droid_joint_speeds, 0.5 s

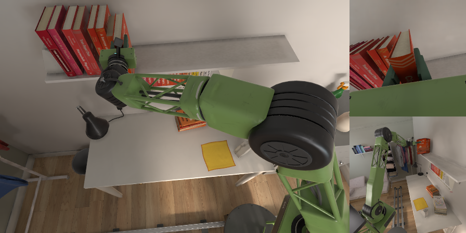R joints -7 33 81 -104 61 -62, 1058 -82 1633, 63 -77 0, -77 -63 0, 29. Torso joints 845. Base. Camera 549 298 2093, 29 -40 -87, -82 -57 -2

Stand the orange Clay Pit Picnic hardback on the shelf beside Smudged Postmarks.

[0.17, 0.17, -0.26, -0.04, -0.17, -0.05, 0.82, 0.000, 0.000, 0.000, 0.000]
